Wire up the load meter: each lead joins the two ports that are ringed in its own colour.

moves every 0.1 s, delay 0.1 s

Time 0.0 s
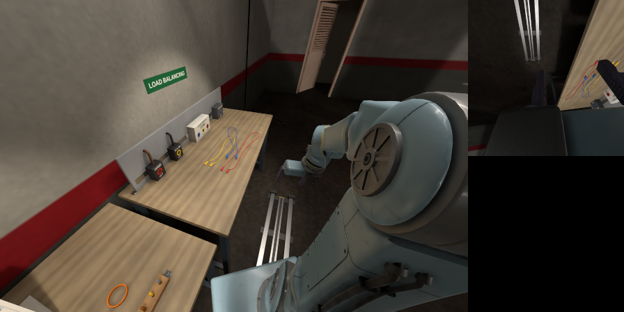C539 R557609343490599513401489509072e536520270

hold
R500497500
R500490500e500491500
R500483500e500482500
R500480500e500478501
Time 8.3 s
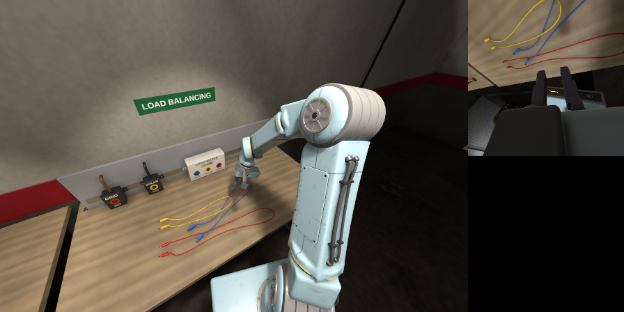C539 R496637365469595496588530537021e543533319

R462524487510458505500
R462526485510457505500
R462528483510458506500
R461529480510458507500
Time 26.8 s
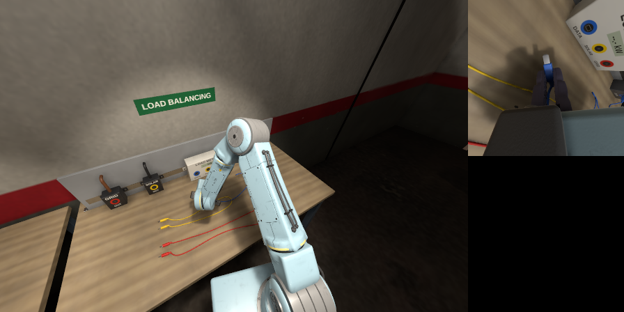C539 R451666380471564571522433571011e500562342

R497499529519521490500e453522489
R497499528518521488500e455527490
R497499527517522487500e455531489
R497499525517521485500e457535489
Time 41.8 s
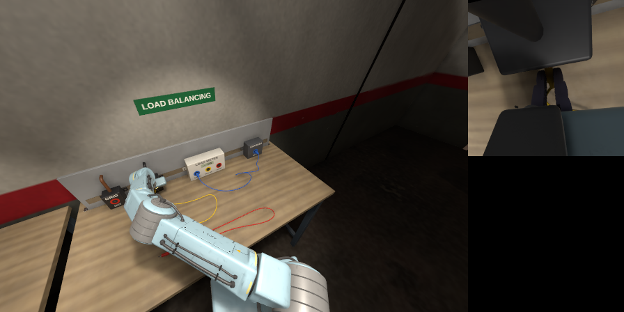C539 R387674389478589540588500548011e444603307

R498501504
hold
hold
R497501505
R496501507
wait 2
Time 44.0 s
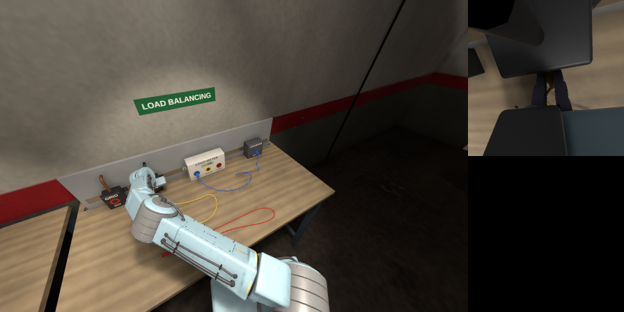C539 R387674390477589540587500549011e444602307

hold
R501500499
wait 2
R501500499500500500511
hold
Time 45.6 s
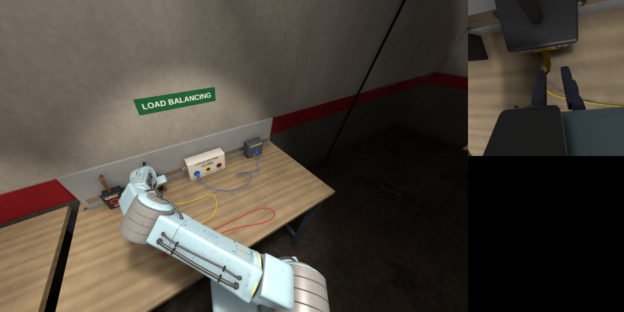C539 R392666384473588540583500556022e446588302

R526503484501481501500e534457527
R525504485501479501500e539464536
R523505487500478501500e542474542
R522506489500478501500
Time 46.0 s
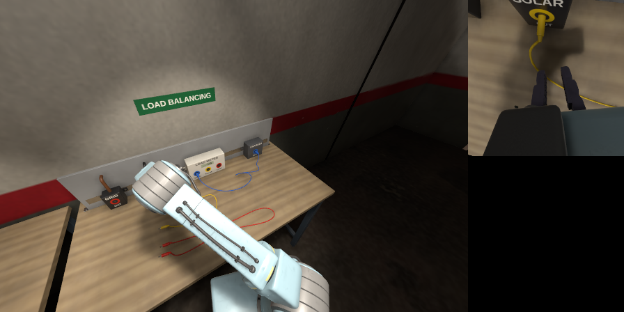C539 R403666377460586533563500577022e460570312

R522507490500476500500
R522509492499473500500
R521512493499471500500
R523514496499469499500
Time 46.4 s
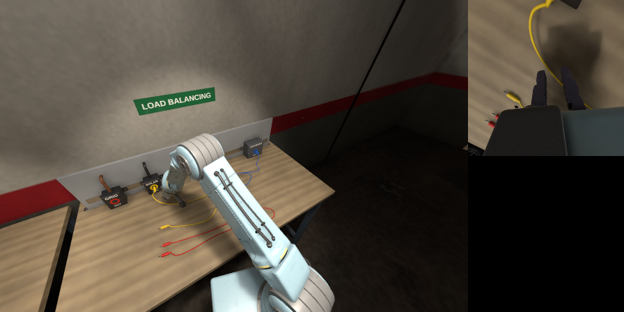C539 R414670372450586514526500597022e484566335

R519513497499473498500
R515511499499479499500
R509507500500486499500
R505504500500492499500
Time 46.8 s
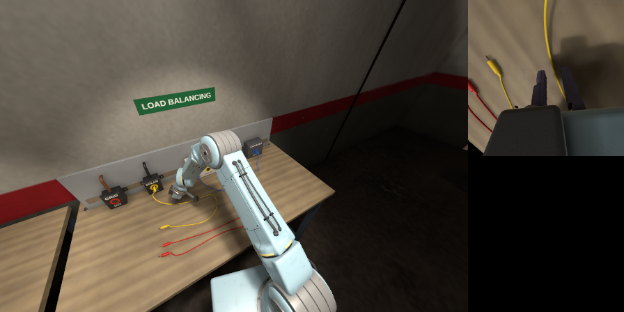C539 R421675371450587495490500600022e490570343

R502502500
hold
hold
hold
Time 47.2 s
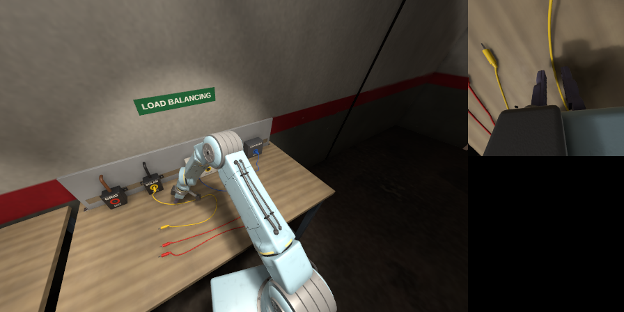C539 R422675371451587493486500599022e490570343

hold
R498498489499496501500
R496496476499492502500
R494495466499490502500
R493496459499489502500e498492493
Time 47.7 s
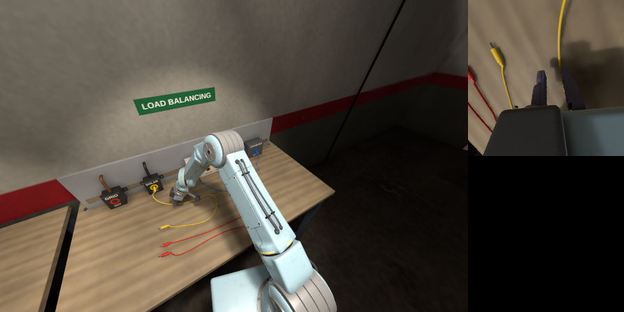C539 R421674364450586489478500598022e491568343

R493499457500489500500e493492490
R493501458501490499500e490494488
R495502465501492498500e489495488
R497503475500494498500
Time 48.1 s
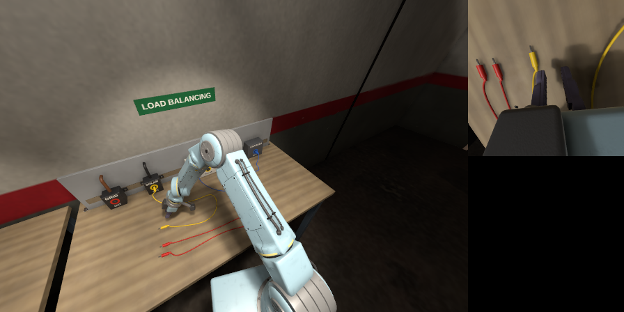C539 R418674346453586482463500593022e488565338

R498503485500497498500
R499502492
R499500497501499500500
R500500499
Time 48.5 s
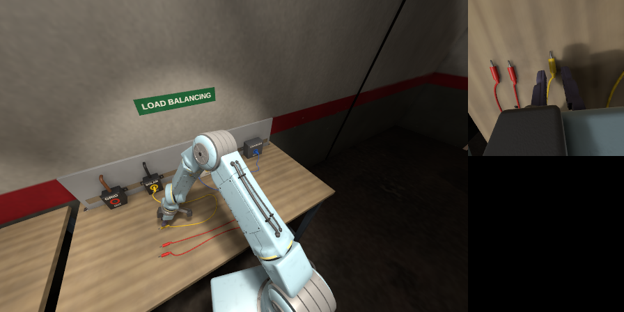C539 R417675340456587480459500591022e486565336

R500500500500500500500
R500500500
hold
hold
R498509500500501499500
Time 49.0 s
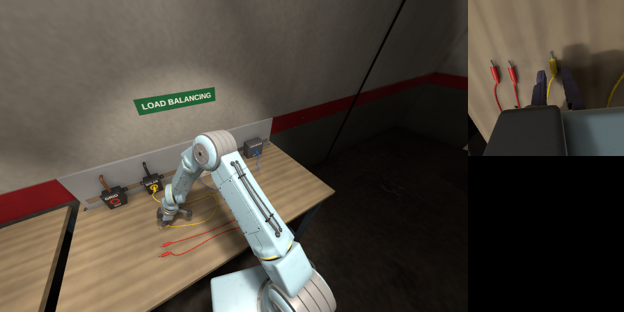C539 R417675340456587480459500591022e486565336

R496517500500503497500
R497521499
R498519499501501499500
R499514501
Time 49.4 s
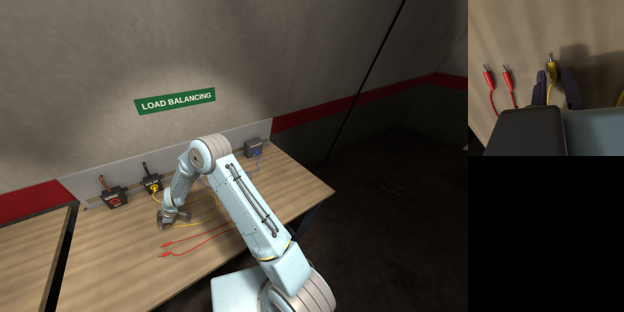C539 R416682340458589481461501592022e481571338

R499508501
hold
R500502501500500500478
hold
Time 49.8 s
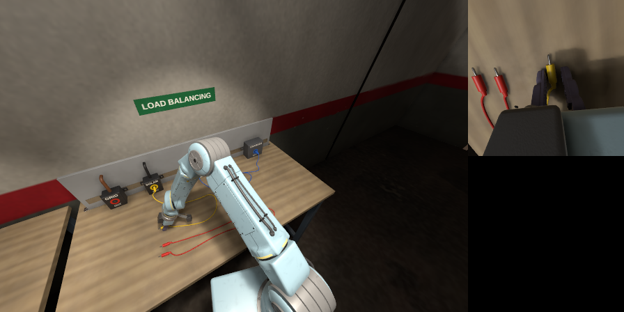C539 R415685340457589482462500592022e481572338

hold
hold
hold
hold
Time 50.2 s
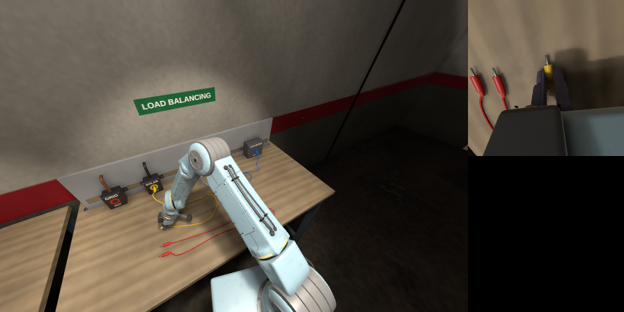C539 R415685341457589483462500592011e481573338

hold
hold
R501491499
R502480501499501500500
R508470512500505501500
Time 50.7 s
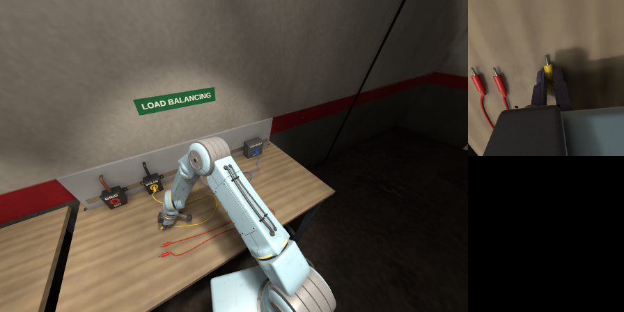C539 R415682340457589482462500592011e482569337

R516467525500510501500
R525470537499516502500
R530475546499520502500e532481505
R533480551499522502500e530485505
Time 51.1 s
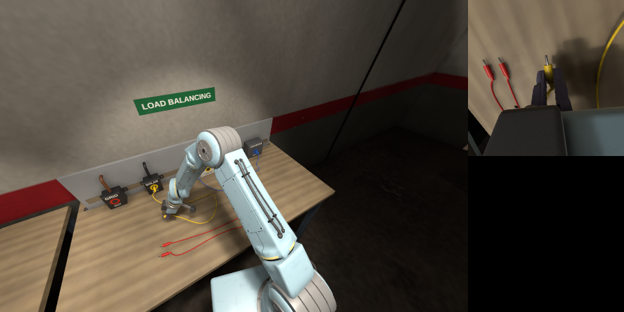C539 R424669353453587490480500598011e494559337

R534484552500523502500e527488505
R534489552500524501500e523492505
R535492552500526500500e518495504
R536496553501527500500e512498504
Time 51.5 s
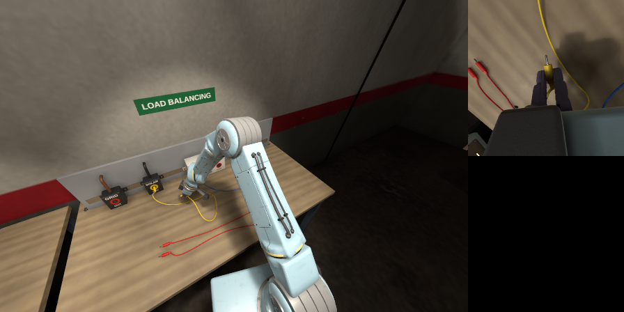C539 R439663375450586507516501599011e504556339

R536501554501528499500e506502505
R536506552500528499500e498507505
R538509553499529498500e490511505
R537512552499530498500e481515505
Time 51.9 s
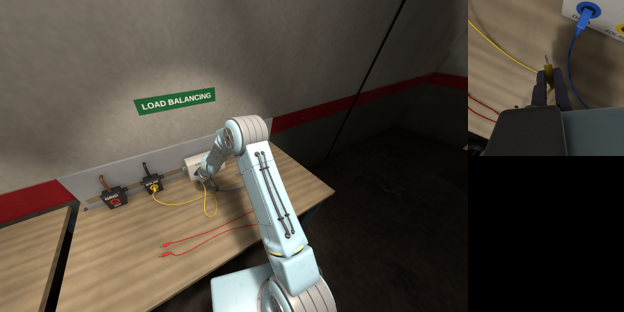C539 R455664399458587527555501584011e504558341

R535515550499530497500e474521505
R528515540499525497500e475522504
R520512527499517498500e480519503
R512507516500510499500e486512502
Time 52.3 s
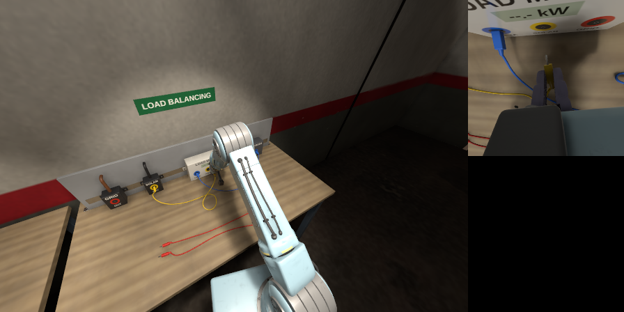C539 R469669418474589538583500556011e495567344

R506504509500506500500
R502502504
hold
R500501500
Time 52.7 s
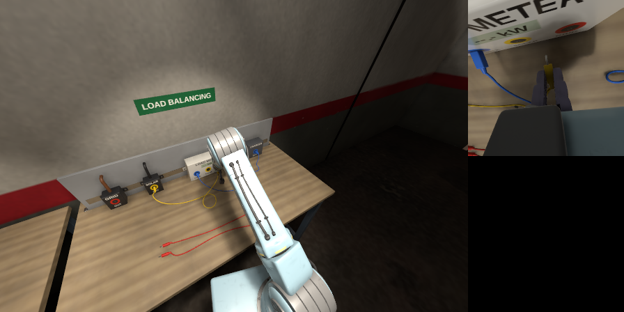C539 R472671421477589540587500549011e493569344

hold
hold
hold
R492502498
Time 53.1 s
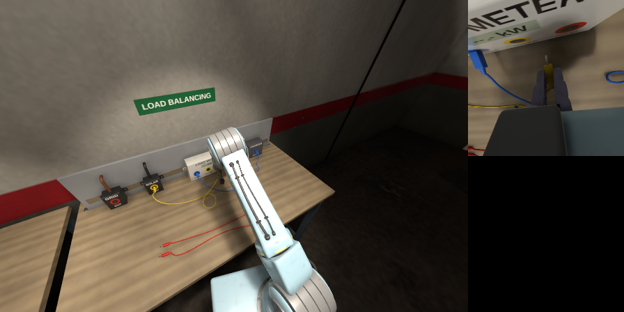C539 R472671421477589540587500549011e493569344

R484504496
R478506496500501499500
R476506498
R482504502
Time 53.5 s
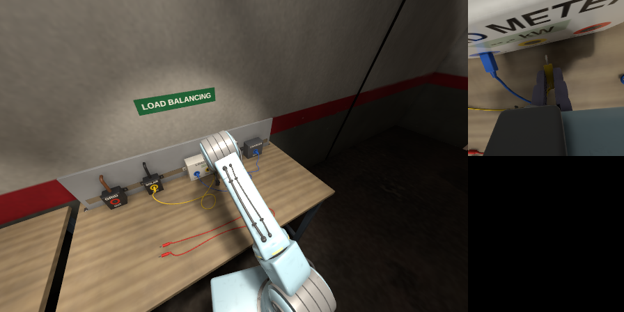C539 R463674420478589540588500548011e486573342

R490501507
R495500509
R496500507
R496500505
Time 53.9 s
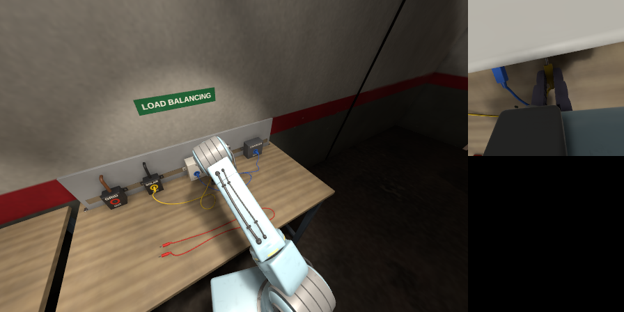C539 R460674423478589540588500548011e483576342

R497500505
hold
hold
R499500502
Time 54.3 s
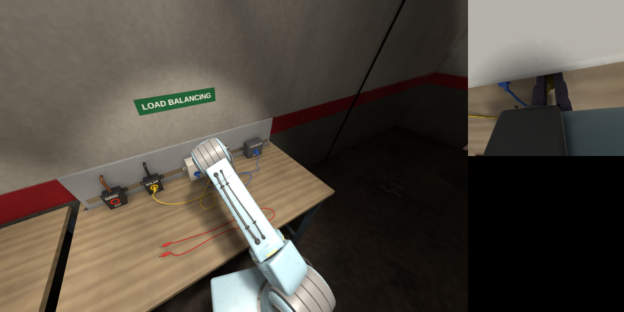C539 R459674424478589540588500548011e482577342

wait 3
R497500504
R496500506
hold
hold
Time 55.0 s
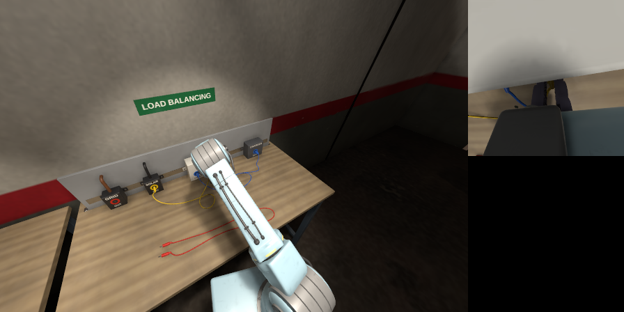C539 R459674425479589539588500548011e481578342

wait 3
R496501506
R496501507
hold
R496501506502499501500
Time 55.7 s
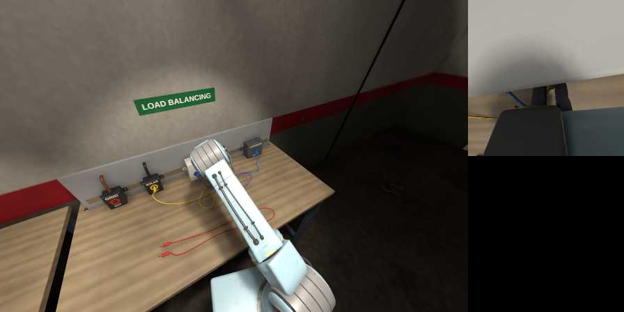C539 R458674425479590539588500548011e480579342

hold
hold
hold
R496500506
R496500507
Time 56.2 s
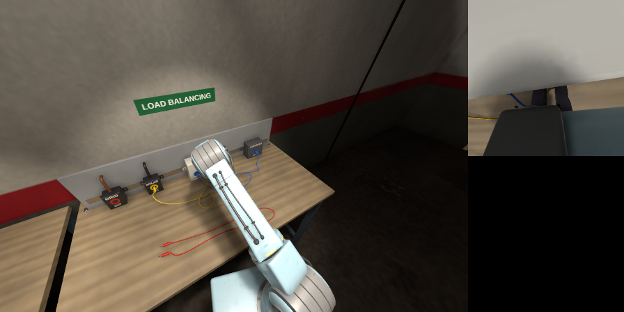C539 R458674426478589540588500548011e481579343

hold
hold
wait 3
R498500502
R499500500501499501511
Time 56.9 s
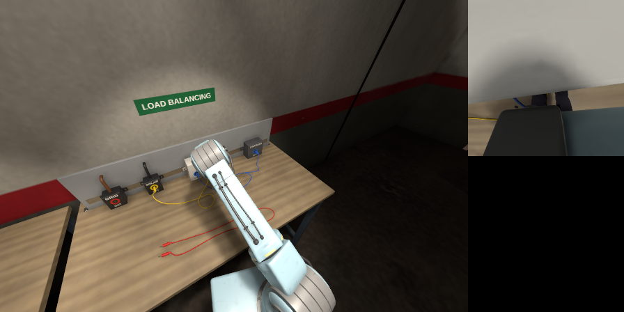C539 R458674426478589540588500548011e481579343

R500500500
R500500500500500500500
hold
R500500499
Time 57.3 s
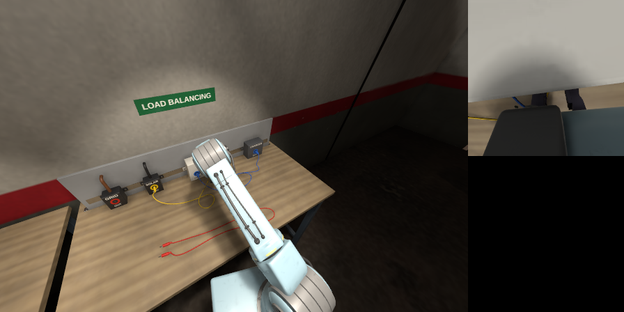C539 R458674426478589540587500548022e481578343

R503500494
R505500488
R508500485
R509500485
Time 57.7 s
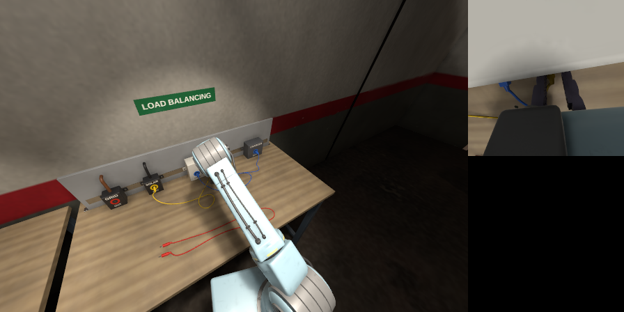C539 R459674423478589540588500548022e483576342

R507500490
R506501494
R505501494
R504501494499500500486
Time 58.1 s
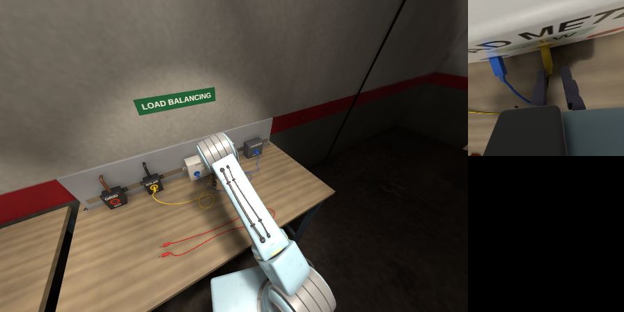C539 R462674420477588541587500549022e487572342

hold
R503501495498500499500
hold
hold
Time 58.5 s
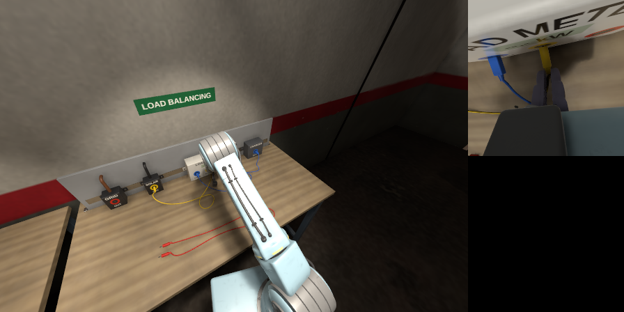C539 R462674420477588541587500549008e487572342

R502501496
R500501498
R499501501
R498501503
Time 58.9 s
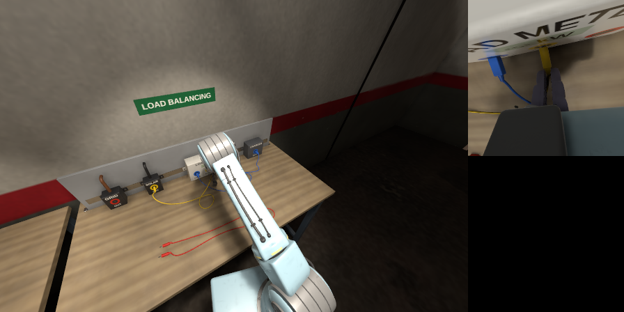C539 R462674420478588541588500548008e486573342

R496501505
R495501507
R494501509
R494501509
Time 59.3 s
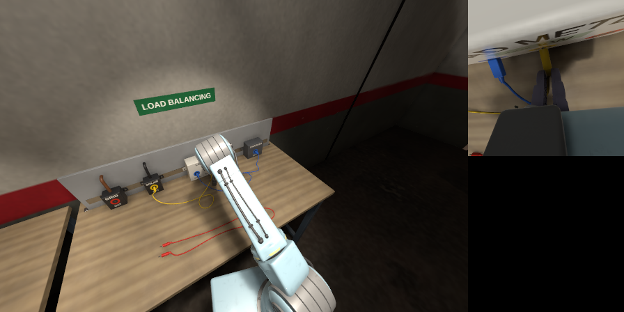C539 R461674422478589540588500548008e484575342

R494500509
hold
hold
R497500505
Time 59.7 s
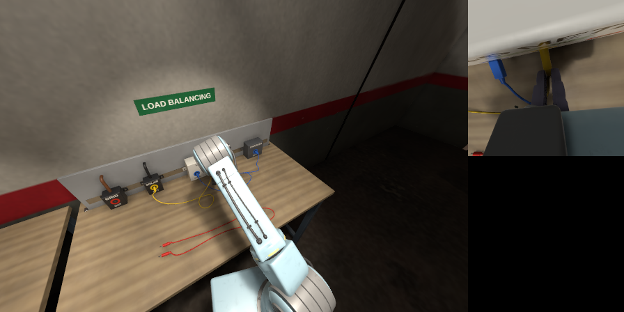C539 R461674422479590539588500548008e483575342

R499500501502499501514e502498500
R499500500e501499500
Re502500501
hold
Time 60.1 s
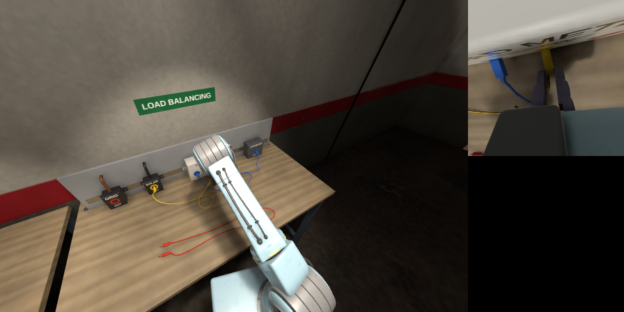C539 R461674421478589540587500549022e484574342

hold
hold
R500495498
R499488494
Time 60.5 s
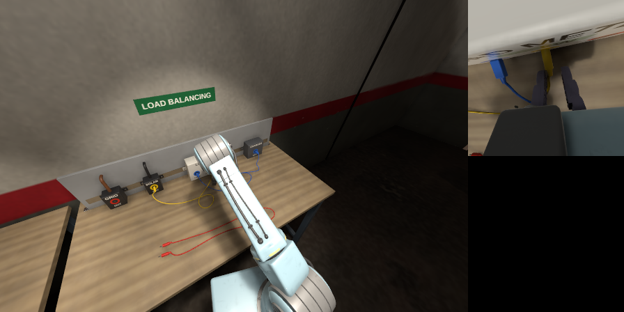C539 R461673421478589540587500549022e484573341

R498479485501495500500
R496476474501489501500
R490483463501480501500
R483493455501473501500
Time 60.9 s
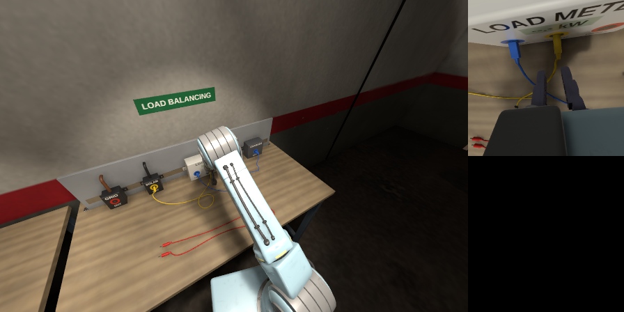C539 R459665410471588537578500563022e492561338

R479499451501470502500
R478499447501469502500
R478500445500470502500
R477502442499470502500
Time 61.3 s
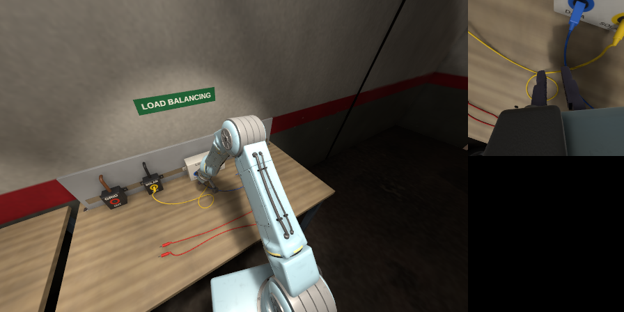C539 R449664387455587522542499591022e507556341

R478505442499471502500
R477507441499472501500
R478508442499474500500e492503500
R478509440499475500500e485503498
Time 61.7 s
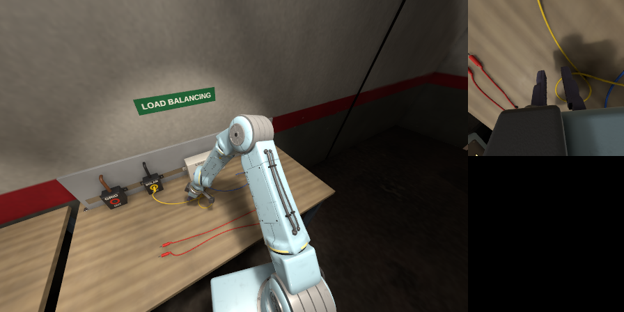C539 R439666362450586501501500600022e509557342

R479510441500477500500e481505497
R480511444500480499500
R480512443500481498500
R481512445500482498500
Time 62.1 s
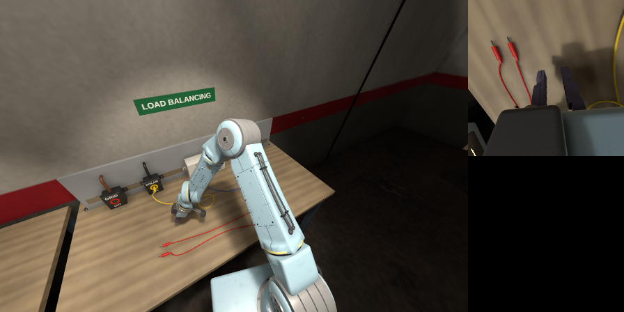C539 R430671337453587485470500595022e498559339

R485511455500486499500
R489509468500491499500
R494505482500495499500
R496502490
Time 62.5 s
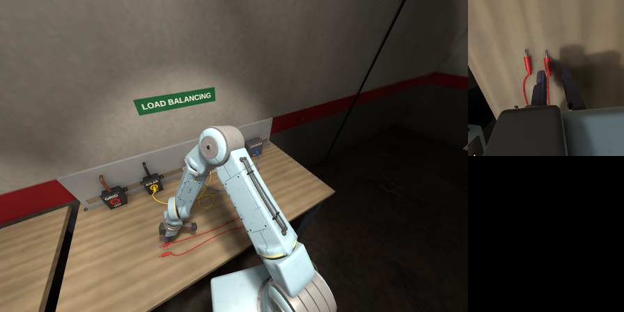C539 R425675322458588478455500589022e489561336

R498501496500499500500
hold
hold
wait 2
R501508500501503499500
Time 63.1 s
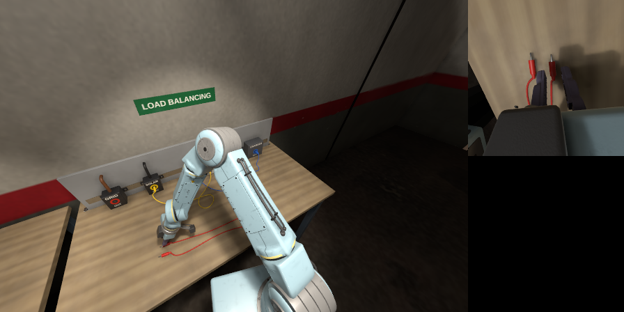C539 R424676320458588478454500589022e489562335

R501517500501506498500
R501520500501505498500
R500519500501503499500
R500514500
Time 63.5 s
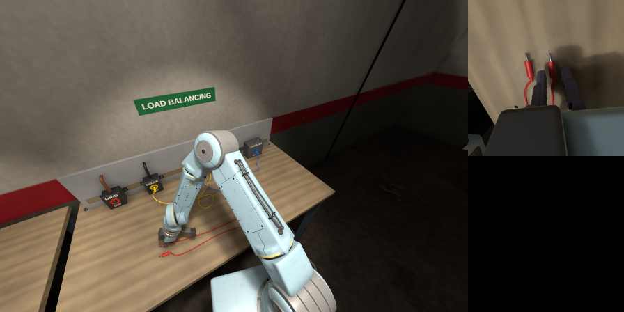C539 R425682321459589482460500592022e486568339

R500507501
R500502501
hold
R500501500500500500478
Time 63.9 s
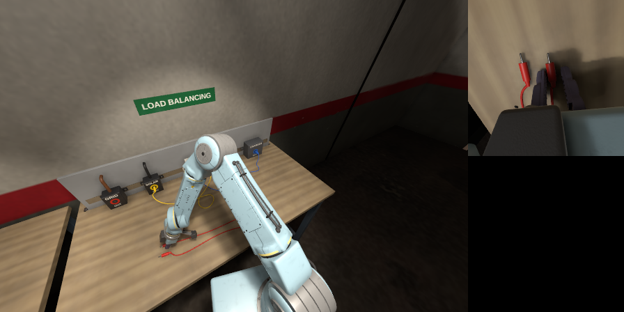C539 R425685321459589482460500592022e486570340

hold
hold
hold
hold
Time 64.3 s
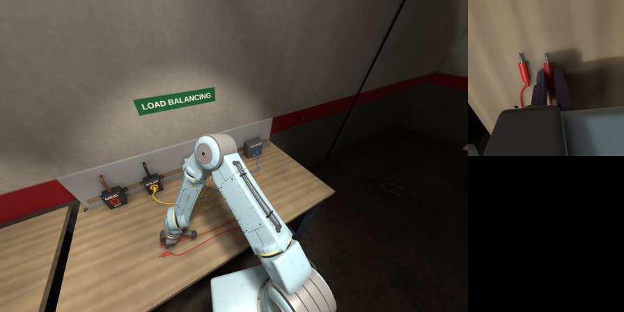C539 R425685321458589483461499592011e486570340

hold
hold
hold
R500501500499500500511
hold
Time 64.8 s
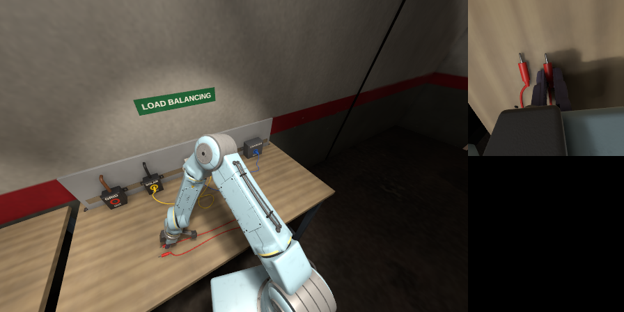C539 R425685321458589482461500592011e486570340

R499501500
hold
R499500500
R500498499
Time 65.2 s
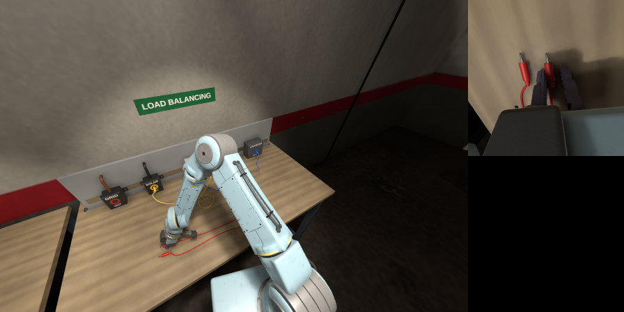C539 R425685321458589482461500592021e486570340

R500492498
R501484499
R501481500500500501500
R502482500
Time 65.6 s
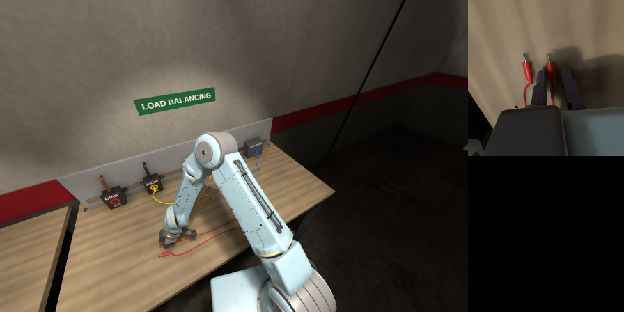C539 R425680320458589482461500592022e488565337

R502487501499500501500
R501492500499500501500
R501496500
hold
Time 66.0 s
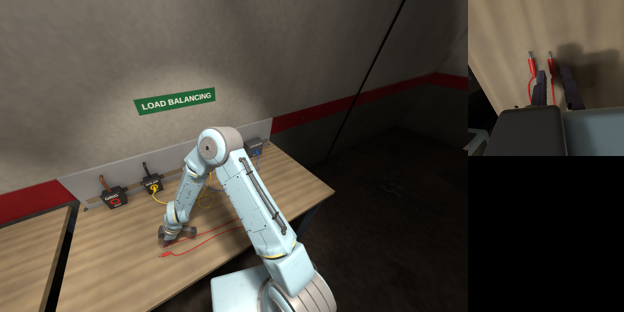C539 R426676320457588481461500592022e490562336

hold
hold
hold
hold
R499509500501500500500
